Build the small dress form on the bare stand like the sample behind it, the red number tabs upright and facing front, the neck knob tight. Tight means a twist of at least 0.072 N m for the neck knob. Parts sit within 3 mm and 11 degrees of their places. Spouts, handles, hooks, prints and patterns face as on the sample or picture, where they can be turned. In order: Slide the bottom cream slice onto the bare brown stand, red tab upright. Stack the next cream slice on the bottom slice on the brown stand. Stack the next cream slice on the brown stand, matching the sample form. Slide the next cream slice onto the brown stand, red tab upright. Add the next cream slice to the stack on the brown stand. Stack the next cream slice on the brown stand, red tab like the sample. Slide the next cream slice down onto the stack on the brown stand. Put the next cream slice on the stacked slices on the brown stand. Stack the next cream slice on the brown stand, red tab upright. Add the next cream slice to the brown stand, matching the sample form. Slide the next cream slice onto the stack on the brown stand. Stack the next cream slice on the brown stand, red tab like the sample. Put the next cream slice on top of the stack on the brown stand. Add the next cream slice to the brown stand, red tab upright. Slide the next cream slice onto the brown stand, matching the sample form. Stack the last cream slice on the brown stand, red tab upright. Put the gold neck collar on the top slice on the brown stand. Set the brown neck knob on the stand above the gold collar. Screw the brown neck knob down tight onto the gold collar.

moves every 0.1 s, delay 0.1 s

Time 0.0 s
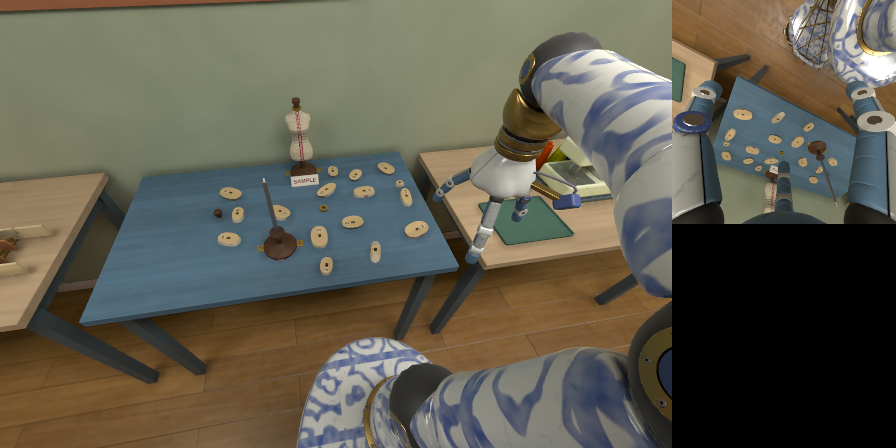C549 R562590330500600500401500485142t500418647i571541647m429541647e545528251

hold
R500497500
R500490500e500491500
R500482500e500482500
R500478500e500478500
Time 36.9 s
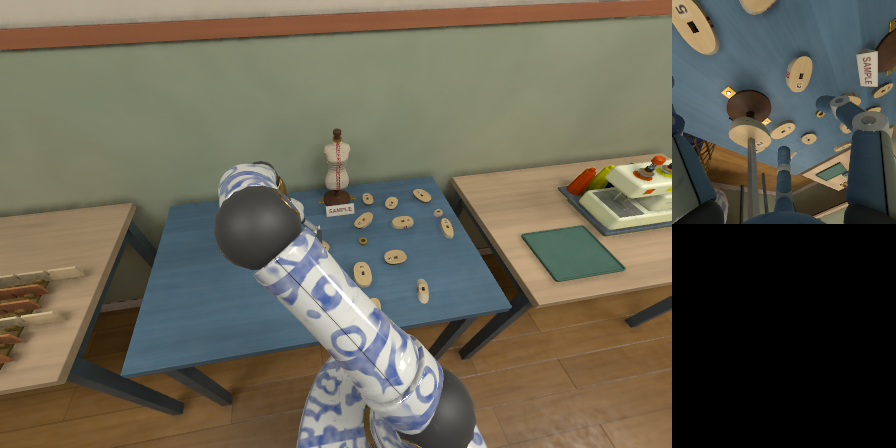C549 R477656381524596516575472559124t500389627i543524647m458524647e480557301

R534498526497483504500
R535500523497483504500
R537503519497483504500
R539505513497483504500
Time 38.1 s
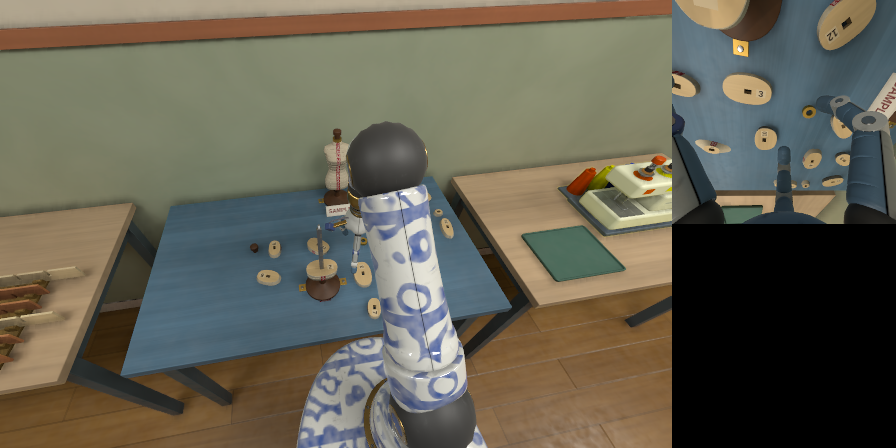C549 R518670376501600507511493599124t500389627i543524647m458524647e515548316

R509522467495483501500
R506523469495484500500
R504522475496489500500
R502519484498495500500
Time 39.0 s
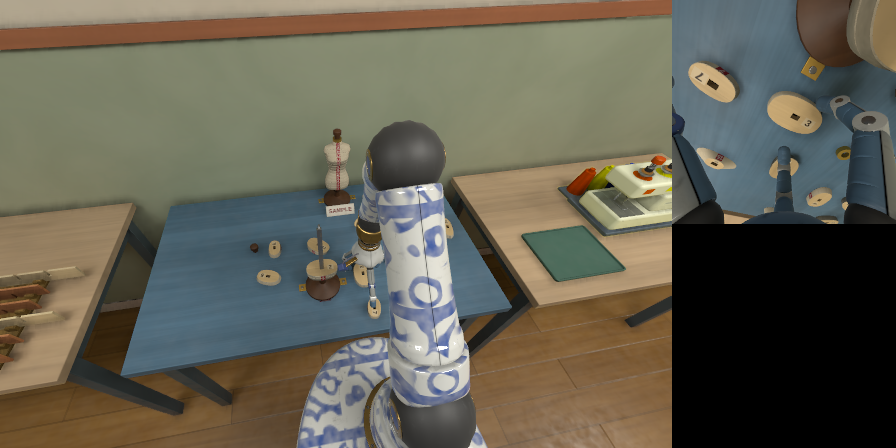C549 R521683361500600500488500599124t500389627i543524647m458524647e520550320

R500500500
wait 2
R501511500500499500500
R501521501
R501521501
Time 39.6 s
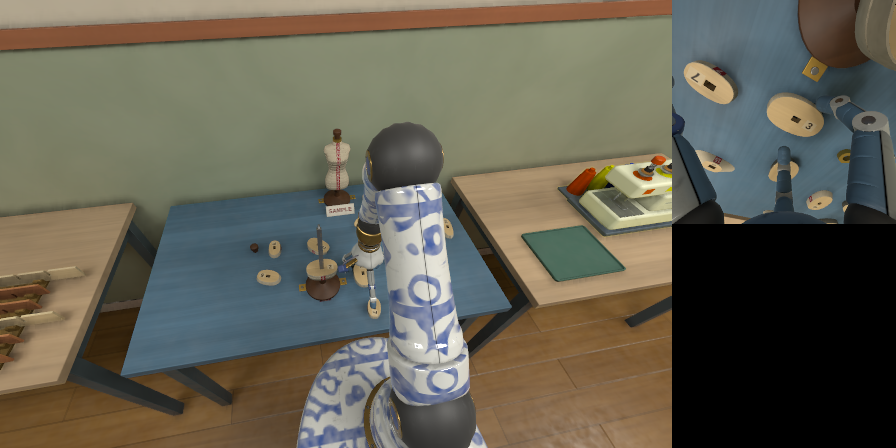C549 R521688361500600500487500599124t500389627i543524647m458524647e520553323

R501515500
R501508500500500500500
hold
hold
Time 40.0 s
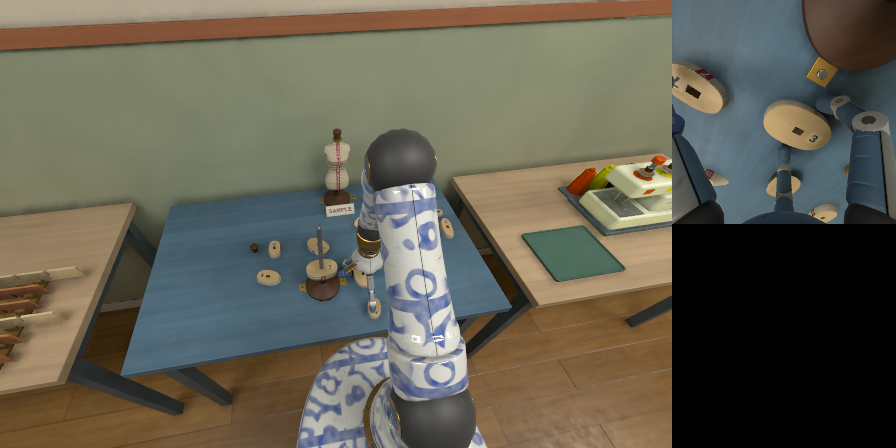C549 R522692361500600500487500599124t500389627i543524647m458524647e520556326

hold
Ri488493500m511493500
Ri494497503m506496503
Ri490494501m510494501
Ri489494500m510494500
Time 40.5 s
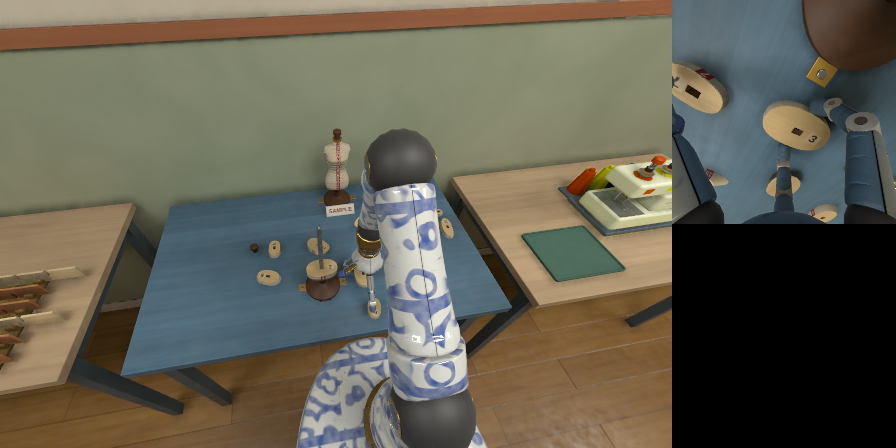C549 R522692361500600500487500599113t500389627i536520649m464520649e521556326

Ri487493498m513493498
Ri488495498m511495498
Ri489497499m511498499
hold
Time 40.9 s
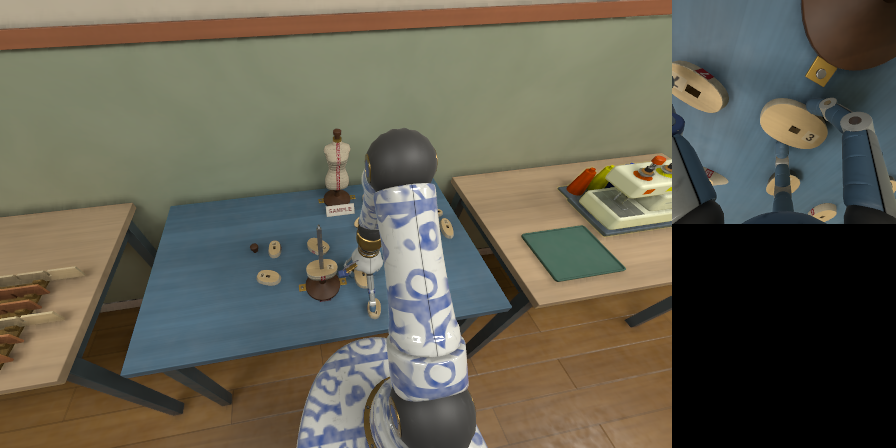C549 R522692361500600500487500599109t500389627i534518649m467516649e521556326

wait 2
Rm511500498
hold
R500499499
R499490496500503500500
R499479492500506500500
R499471486499511500500
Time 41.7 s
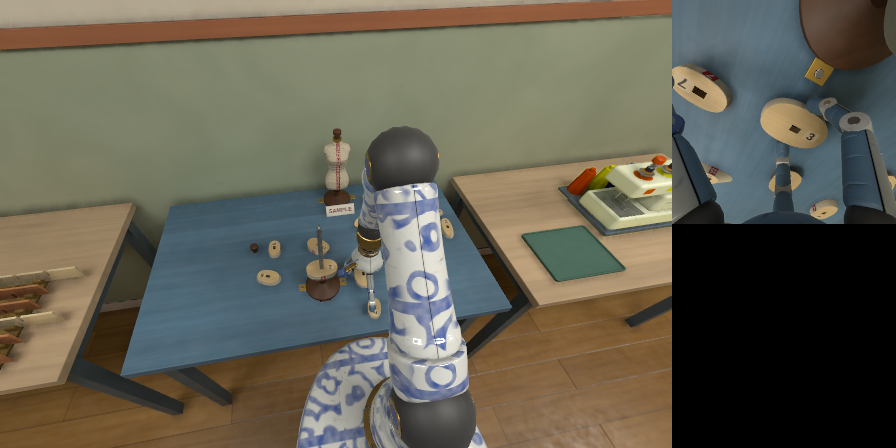C549 R521687359500600500491500600109t500389627i535517650m467517649e520552322

R499468483499516500500
R497467482500519499500
R497466481500519499500
R496466481499519500500
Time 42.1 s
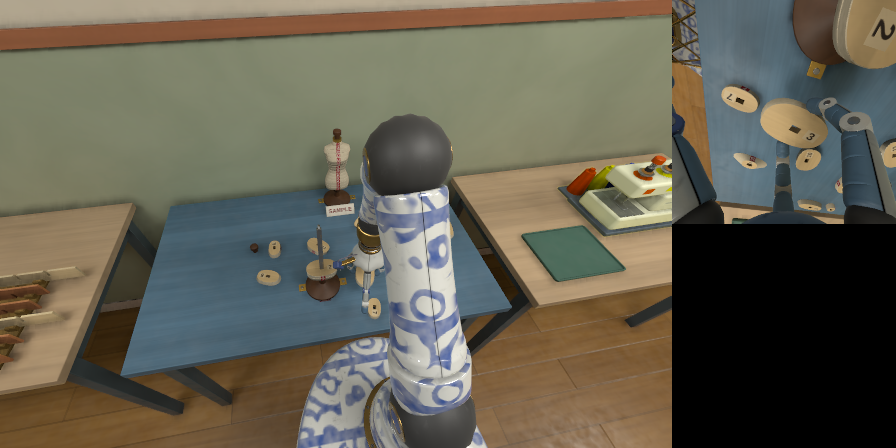C549 R520673351500600501518499598109t500389627i535517650m467517649e518541308

R496467482499519500500
R494467484499519499500
R493466485499519499500
R492465488499519500500
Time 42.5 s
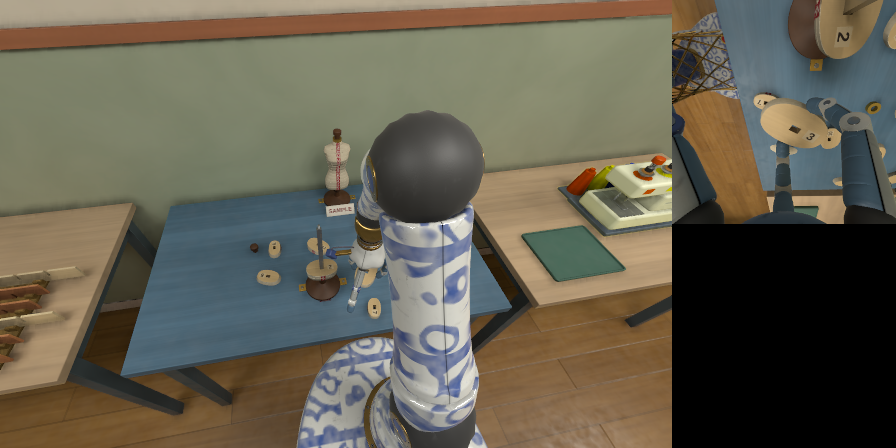C549 R518658344501600500545500589109t500389627i535517650m467517649e518533292

R492465490499519500500
R490464493499519500500
R489465496500518500500
R487465500500519500500
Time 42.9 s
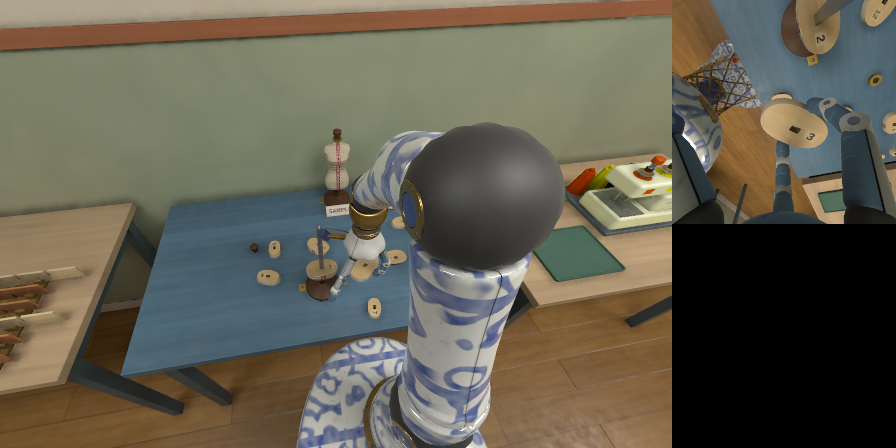C549 R513642341500600500569500573109t500389627i535517650m467517649e524528278

R486465503499519500500
R484466507499519500500
R483467509499519500500
R482469511499519500500
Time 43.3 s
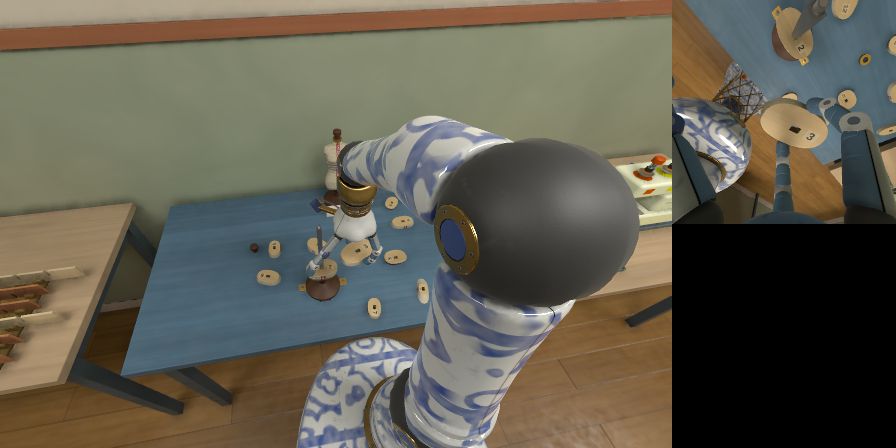C549 R507627343500600499587501550109t500389627i535517650m467517649e526527274

R480471514500519500500
R478474515500519500500
R476477515500518500500
R476484511500512500500
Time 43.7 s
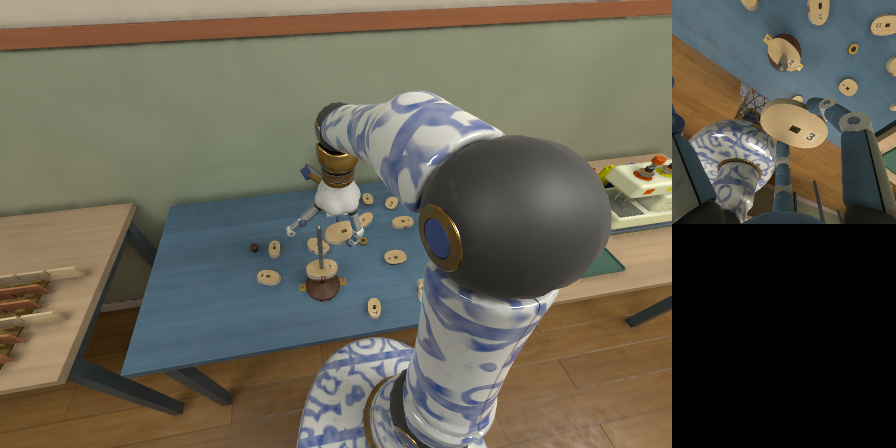C549 R497615349500600499597501523109t500389627i535517650m467517649e523528277

R478491506500506500500
R487497502
hold
R500500500
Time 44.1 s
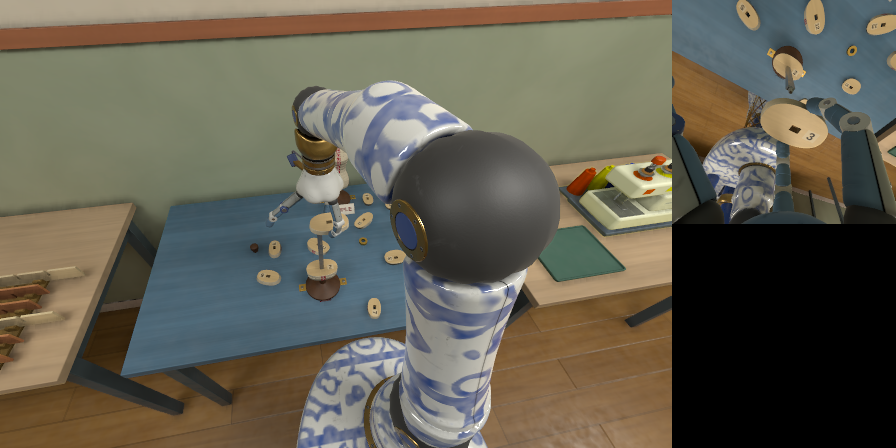C549 R491613351500600499598501518109t500389627i535517650m467517649e520529279

hold
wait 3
R493501507
R486503513500501499500
R485505514
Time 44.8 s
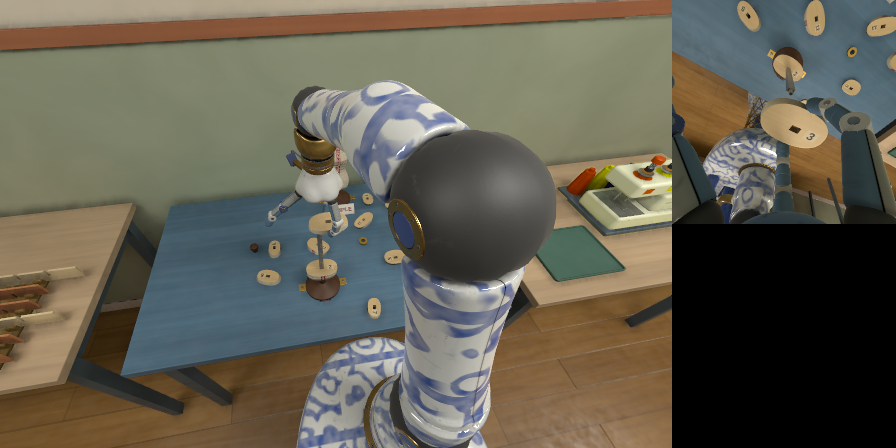C549 R489613353500600499598501518109t500389627i535517650m467517649e517530282

R488506510e485505509
R494508505
R497509502
R500509501
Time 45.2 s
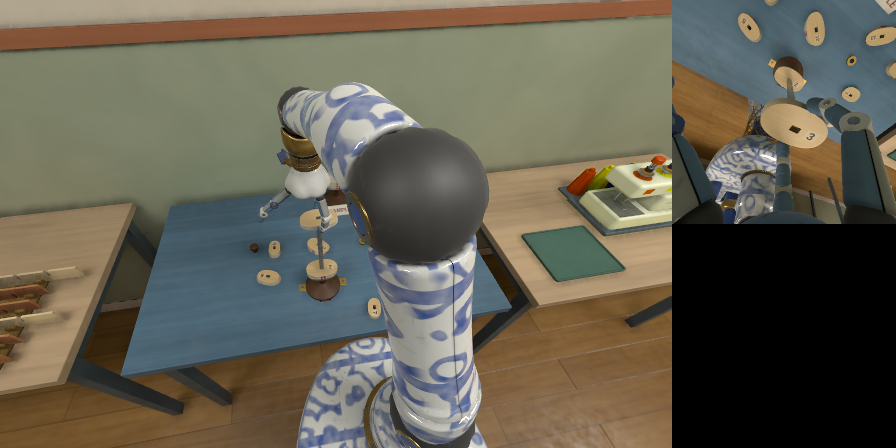C549 R485616356501600498598500517109t500389627i535517650m467517649e513531284

R500508500
R500507500
R500506500
hold
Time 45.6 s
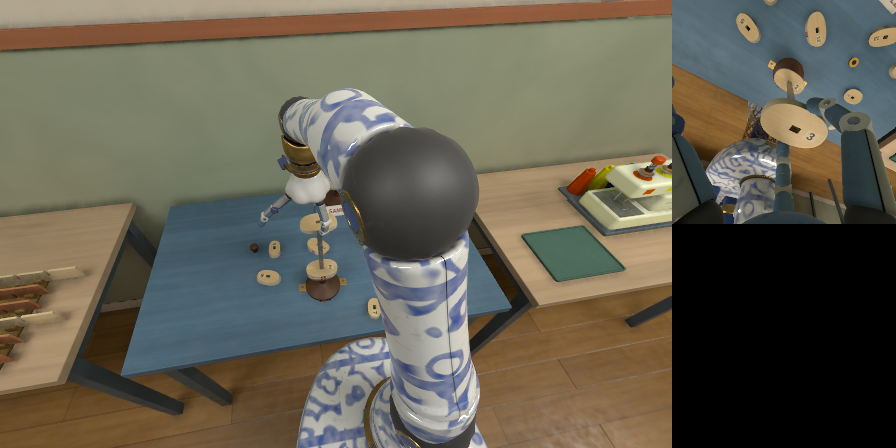C549 R485620357500600499599500517109t500389627i535517650m467517649e512532285

hold
R500500500
hold
R500501500
R500506500
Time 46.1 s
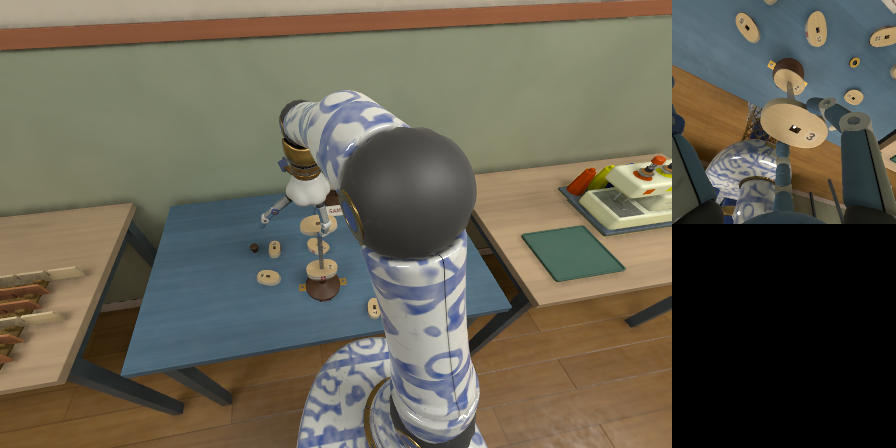C549 R485621357500600499599500517109t500389627i535517650m467517649e512532285

R500511500500500499500
R499514500501500495500
R498516500502500491500
R498520500502500487500
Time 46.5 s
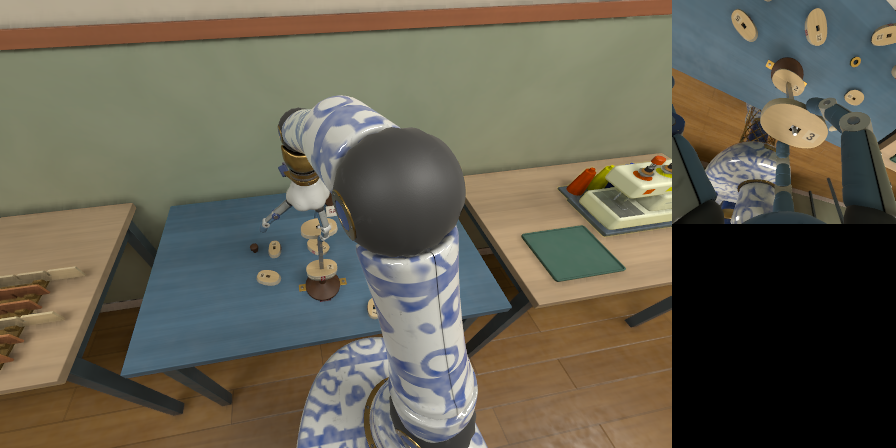C549 R485626357505600499598495517109t500389627i535517650m467517649e508533287

R498522499503500484500
R497522499504500483500
R498523500503500483500
R499529500502500486500
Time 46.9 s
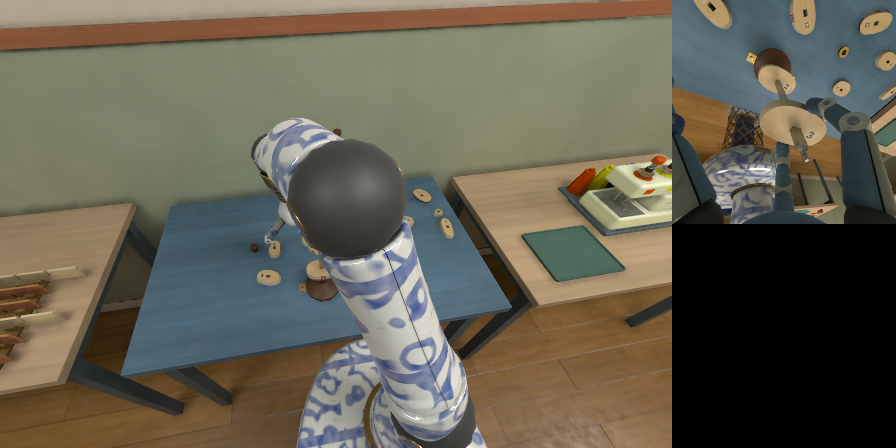C549 R484635357529596504594471516109t500389627i534517650m467517649e496539290

R499536500502500490500
R500543500501499495500
R500548500
R500547500500500500500
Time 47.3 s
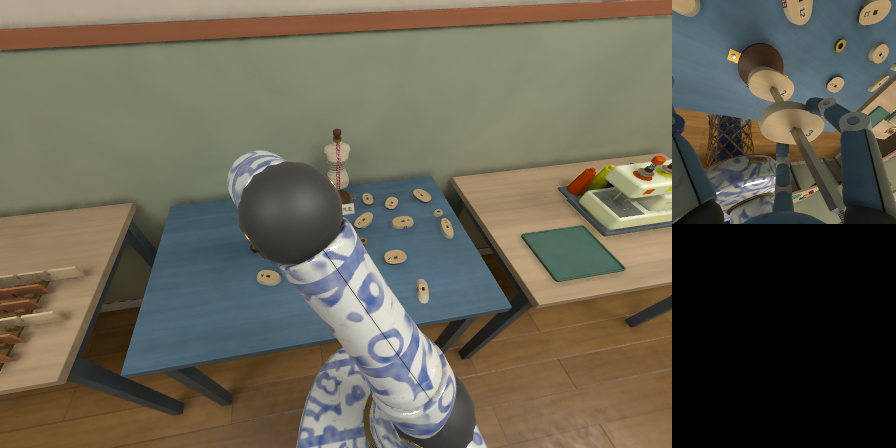C549 R484652357541591505590459516109t500389627i534517650m467517649e485548295

R500543500
R500531500
R500519500
R501509500
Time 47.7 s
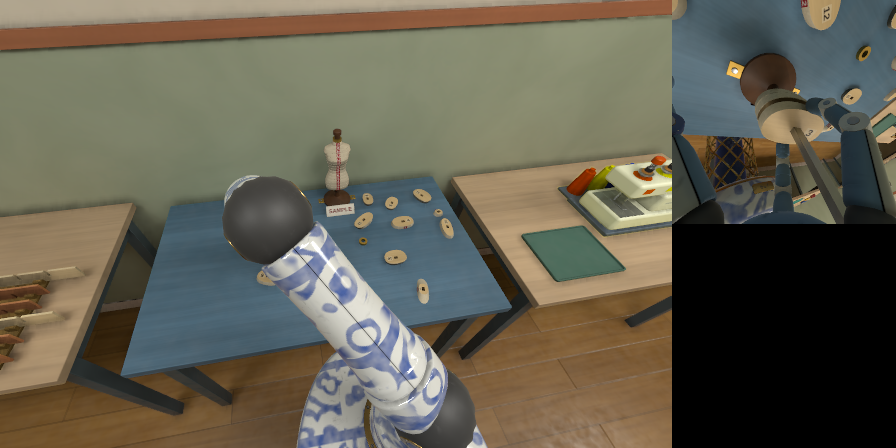C549 R484668357541591505590458516109t500389627i534517650m467517649e480555299

hold
R500501500
hold
Ri508504500m490506500
Ri513507500m487508500
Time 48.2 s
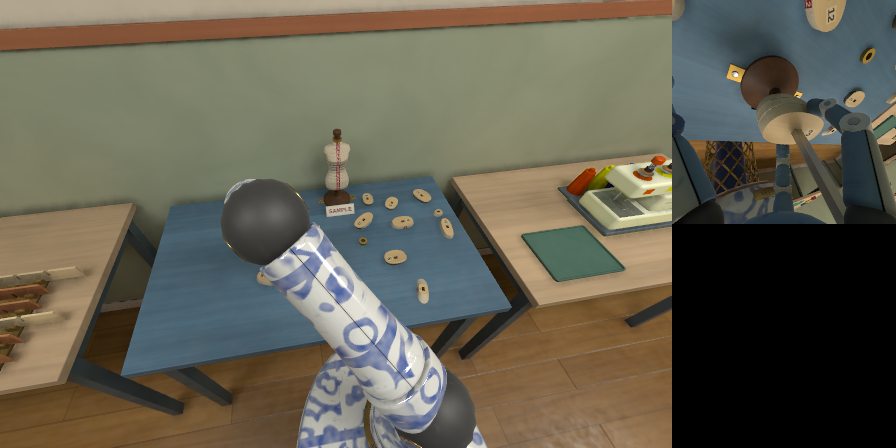C549 R484669357541591506590458516110t500389627i534518649m466518649e479555299

Ri514508500m485508500
Ri508505499m491505499
Ri500501498m500501498
Ri497499498m504499498
